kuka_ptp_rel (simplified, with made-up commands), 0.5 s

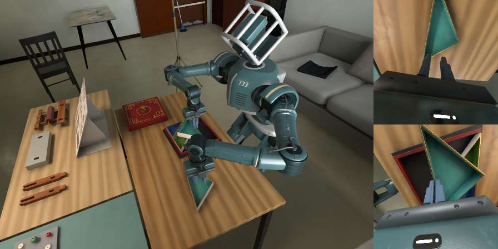R joints 87 24 -84 119 -90 95 4, 337 -38 101, 0 1 -100, 100 2 0, 2. L joints 93 59 -89 98 -87 93 -57, 470 306 114, -1 -1 -100, -99 12 1, 24. Torso joints 278. Base. Camera 674 811 858, -25 -73 -63, -92 38 -8

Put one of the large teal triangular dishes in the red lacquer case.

R: PTP_REL {A1 -1.81, A2 5.04, A3 -0.59, A4 17.96, A5 -0.69, A6 -0.28, A7 11.28}
R: GRIP(0.2)
L: PTP_REL {A1 -0.03, A2 -0.03, A3 -0.02, A4 -0.10, A5 0.00, A6 -0.03, A7 -0.08}
